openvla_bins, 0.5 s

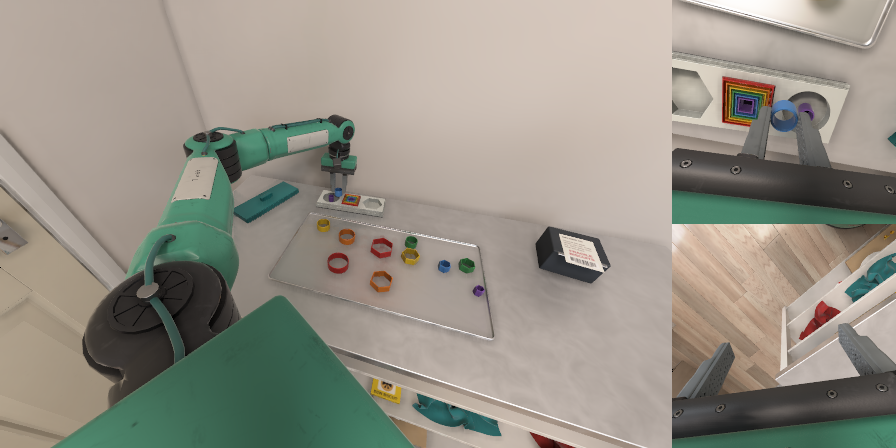R 577 321 64, 0 76 65, -67 -49 56, 110. L 10 -126 877, 0 76 65, -97 -17 19, 27. Base. Head 48 41. Camera 552, 0 -76 -66

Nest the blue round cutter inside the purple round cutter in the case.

128 128 128 128 128 128 255 108 126 145 128 128 128 54 128 128 128 128 128
